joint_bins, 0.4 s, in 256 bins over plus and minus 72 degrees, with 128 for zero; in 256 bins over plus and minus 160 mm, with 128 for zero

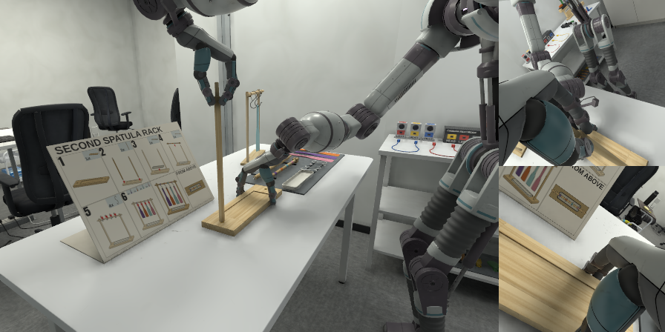R joints 47 -1 -64 78 -4 -85 75, 653 207 21, 0 0 -100, 97 -22 0, 106, tips 21 -4 153, 29 123 155, 5 122 154. L joints 105 48 -102 62 128 -105 -122, 701 409 365, 0 0 -100, 75 66 -1, 9, tips 23 -43 153, 33 -68 153, 8 -76 154. Torso joints 549. Base. Camera 420 1089 420, 27 -91 -30, -96 -28 -1

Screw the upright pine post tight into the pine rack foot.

128 128 128 128 128 128 128 195 128 128 128 128 128 128 128 128 128 130 148 128 150 134 174 191 69 127 138 128 128 117 129 129 122 128 127 128 128 128
